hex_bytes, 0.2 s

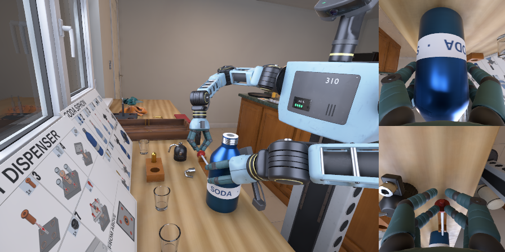R 68 350 779, 6 97 -25, 97 0 23, 12, tips 19 -15 129, 19 13 129, -19 12 128, -19 -13 128. L 124 283 479, -29 57 77, -94 -1 -35, 86, tips 18 50 132, 19 -52 132, -19 -53 132, -19 52 132. Base. Camera 1253, 2 31 95, 100 -7 0

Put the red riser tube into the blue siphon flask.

8137F8862800800800C9F8007828298008BF8438008BD8498007368498008008008008008005D8800800800800800800800800800800800800800800800
